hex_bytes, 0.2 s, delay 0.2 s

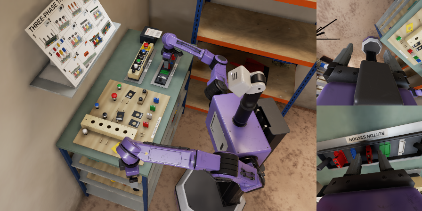R 98 1349 1339, 0 100 0, -33 0 -94, 48. L -77 1077 444, 0 100 0, -18 0 98, 94. Base. Camera 1397, 2 81 59, 100 -3 0

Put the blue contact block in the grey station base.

80E8A56DD7FC8017387DC800800800800800800000800800800
